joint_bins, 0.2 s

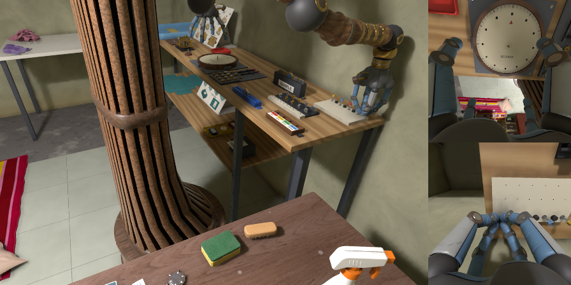R joints 53 35 -60 59 31 -80 -41, 677 -496 944, 0 0 -100, 81 59 0, 10, tips 0 -15 180, 14 0 179, 0 15 180, -16 0 179. L joints -36 31 85 101 -32 -102 74, 551 460 1071, 0 0 -100, 64 -77 0, 195, tips 0 110 179, 110 0 179, 0 -110 179, -110 0 179. Torso joints 709. Base. Camera -394 -981 1447, 47 69 -55, 82 -57 0

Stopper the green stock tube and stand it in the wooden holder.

132 127 128 144 126 115 132 0 128 128 128 128 128 128 128 128 128 128 128 128 128 128 128 128 128 128 128 255 128 128 128 128 128 128 128 128 128 128 128 128 128 128 128 128
